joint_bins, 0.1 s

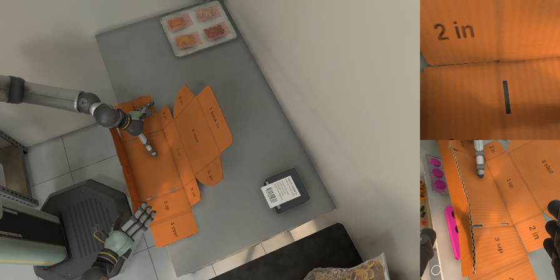R joints -30 68 -26 127 5 2 82, 383 -172 857, 62 68 -38, 71 -29 64, 120, tips 0 -69 145, 23 68 147, 0 68 147, -23 68 147. L joints 8 26 -34 107 -22 -69 141, 539 132 766, 54 -5 -84, -19 -98 -6, 126, tips 0 103 124, 23 -102 129, 0 -102 129, -23 -102 128. Torso joints 748. Base. Camera 546 -430 1929, 14 35 -93, 92 -39 0

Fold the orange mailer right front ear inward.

126 130 131 123 127 136 145 254 128 128 129 128 128 128 128 128 128 128 128 129 128 128 128 128 128 128 128 255 128 128 128 128 128 128 128 128 128 128 128 128 128 128 128 128
